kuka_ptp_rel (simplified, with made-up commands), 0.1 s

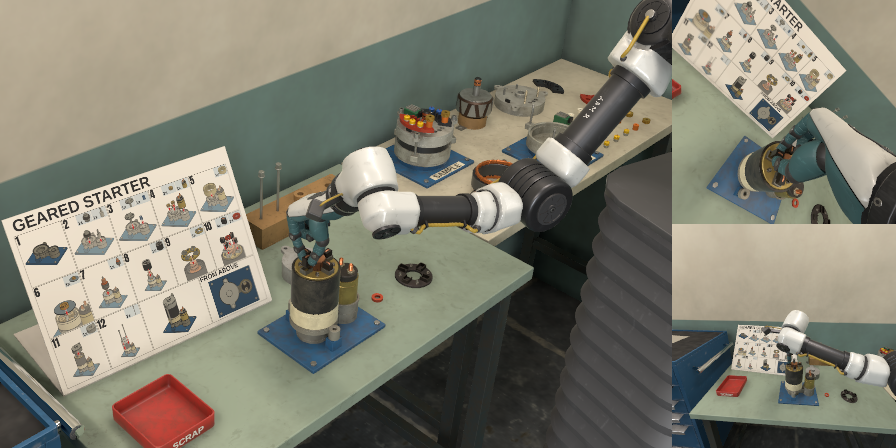R joints 34 2 71 -33 -90 65, 561 -346 191, 0 0 -100, 33 -94 0, 0, tips 16 34 124, 16 56 126, 7 43 68, -10 41 60, -22 40 55. Torso joints 449. Base. Camera 1197 760 1107, -44 -71 -56, -86 50 5

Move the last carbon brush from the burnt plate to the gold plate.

PTP_REL {A1 0.01, A2 0.00, A3 -0.45, A4 0.00, A5 0.37, A6 0.23}
GRIP(0.0)
